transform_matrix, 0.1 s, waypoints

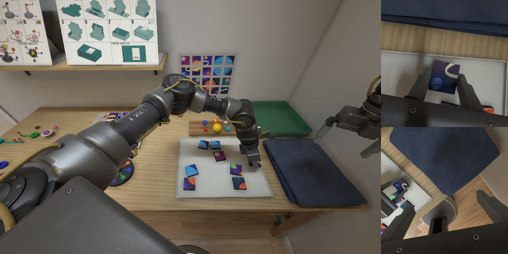R 589 -233 270, 0 0 -100, 0 -100 0, 110. L 591 -42 51, 15 -38 -91, -93 -37 0, 45. Base. Head 29 43. Camera 123 38 611, 64 35 -68, 48 -88 0
right matrix: 1.000 0.000 -0.001 0.589 0.000 -1.000 0.001 -0.233 -0.001 -0.001 -1.000 0.270; gripper: 0.110
left matrix: 0.334 -0.931 0.150 0.591 -0.850 -0.366 -0.378 -0.042 0.407 -0.001 -0.914 0.051; gripper: 0.045
base: 0.000 0.000 0.000
head: 0.499 0.751

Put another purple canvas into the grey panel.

right matrix: 1.000 0.000 -0.001 0.589 0.000 -1.000 0.000 -0.232 -0.001 0.000 -1.000 0.271
left matrix: 0.582 -0.770 0.262 0.591 -0.704 -0.639 -0.311 0.062 0.407 -0.003 -0.914 0.073; gripper: 0.042
head: 0.488 0.753
